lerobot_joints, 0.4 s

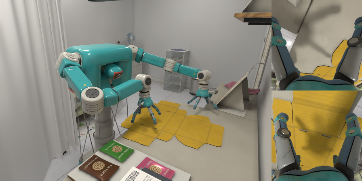R joints 65 29 -60 103 -119 99 105, 438 -76 851, 15 0 -99, -89 44 -13, 126, tips 0 -86 115, 86 0 115, 0 85 115, -86 0 115. L joints 65 42 -50 54 -106 82 11, 618 320 827, 10 -12 -99, 98 -15 12, 126, tips 0 98 106, 99 0 106, 0 -96 108, -99 0 106. Torso joints 406. Base. Camera 894 -799 1327, -56 75 -34, 80 60 2
{"right_j1.pos": 64.8, "right_j2.pos": 29.1, "right_j3.pos": -60.0, "right_j4.pos": 103.2, "right_j5.pos": -118.6, "right_j6.pos": 98.8, "right_j7.pos": 104.7, "right_grip.pos": 100, "right_thumb_x.pos": 0.0, "right_thumb_y.pos": -85.8, "right_thumb_z.pos": 115.0, "right_index_x.pos": 86.1, "right_index_y.pos": 0.0, "right_index_z.pos": 114.6, "right_middle_x.pos": 0.0, "right_middle_y.pos": 85.5, "right_middle_z.pos": 115.1, "right_ring_x.pos": -86.0, "right_ring_y.pos": 0.0, "right_ring_z.pos": 115.3, "left_j1.pos": 64.5, "left_j2.pos": 41.9, "left_j3.pos": -50.3, "left_j4.pos": 53.9, "left_j5.pos": -105.5, "left_j6.pos": 81.7, "left_j7.pos": 10.8, "left_grip.pos": 100, "left_thumb_x.pos": 0.0, "left_thumb_y.pos": 98.0, "left_thumb_z.pos": 105.7, "left_index_x.pos": 98.6, "left_index_y.pos": 0.0, "left_index_z.pos": 105.9, "left_middle_x.pos": 0.0, "left_middle_y.pos": -96.5, "left_middle_z.pos": 108.3, "left_ring_x.pos": -98.6, "left_ring_y.pos": 0.0, "left_ring_z.pos": 105.9, "t1.pos": 406.0, "forward.pos": 0.0, "left.pos": 0.0, "turn_left.pos": 0.0}

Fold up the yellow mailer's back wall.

{"right_j1.pos": 66.7, "right_j2.pos": 20.5, "right_j3.pos": -63.7, "right_j4.pos": 99.2, "right_j5.pos": -112.7, "right_j6.pos": 99.2, "right_j7.pos": 124.8, "right_grip.pos": 100, "right_thumb_x.pos": 0.0, "right_thumb_y.pos": -86.0, "right_thumb_z.pos": 115.6, "right_index_x.pos": 86.0, "right_index_y.pos": 0.0, "right_index_z.pos": 114.7, "right_middle_x.pos": 0.0, "right_middle_y.pos": 85.6, "right_middle_z.pos": 115.3, "right_ring_x.pos": -86.0, "right_ring_y.pos": 0.0, "right_ring_z.pos": 115.3, "left_j1.pos": 64.7, "left_j2.pos": 41.9, "left_j3.pos": -50.3, "left_j4.pos": 53.9, "left_j5.pos": -105.7, "left_j6.pos": 81.7, "left_j7.pos": 10.9, "left_grip.pos": 100, "left_thumb_x.pos": 0.0, "left_thumb_y.pos": 98.0, "left_thumb_z.pos": 105.7, "left_index_x.pos": 98.7, "left_index_y.pos": 0.0, "left_index_z.pos": 105.8, "left_middle_x.pos": 0.0, "left_middle_y.pos": -99.1, "left_middle_z.pos": 105.4, "left_ring_x.pos": -98.7, "left_ring_y.pos": 0.0, "left_ring_z.pos": 105.8, "t1.pos": 405.5, "forward.pos": 0.0, "left.pos": 0.0, "turn_left.pos": 0.0}
